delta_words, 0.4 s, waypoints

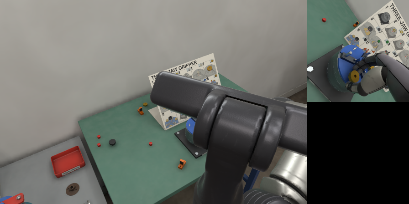R 210 756 689, 1 100 0, -54 0 84, 28, tips 12 19 104, 20 60 105, 5 59 105, -8 34 55. Base. Camera 1721, -3 64 77, 100 5 0

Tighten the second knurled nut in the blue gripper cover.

R right 1 ccw 33t501500500i500499500m500500501r500500500 B500500500
